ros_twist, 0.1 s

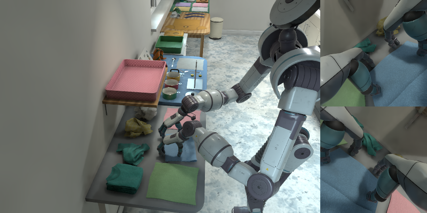R 602 -51 768, 0 -1 -100, 96 29 0, 73, tips 21 11 153, 30 104 154, 6 104 154. L 584 104 766, 0 1 -100, -100 6 0, 73, tips 21 -12 153, 30 -104 155, 6 -105 155. Base. Camera 456 1285 1892, 13 -82 -56, -99 -15 -1

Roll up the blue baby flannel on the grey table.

right_twist: {linear: {x: 0.001, y: -0.001, z: -0.021}, angular: {x: 0.00, y: 0.00, z: 0.00}}
right_gripper: {position: 0.073}
right_thumb: {thumb_x: 0.000, thumb_y: 0.000, thumb_z: 0.000}
right_index: {index_x: 0.000, index_y: 0.000, index_z: 0.000}
right_middle: {middle_x: 0.000, middle_y: 0.000, middle_z: 0.000}
left_twist: {linear: {x: -0.001, y: -0.003, z: -0.013}, angular: {x: 0.00, y: 0.00, z: 0.00}}
left_gripper: {position: 0.073}
left_thumb: {thumb_x: 0.000, thumb_y: 0.000, thumb_z: 0.000}
left_index: {index_x: 0.000, index_y: 0.000, index_z: 0.000}
left_middle: {middle_x: 0.000, middle_y: 0.000, middle_z: 0.000}
cmd_vel: {linear: {x: 0.000, y: 0.000}, angular: {z: 0.00}}
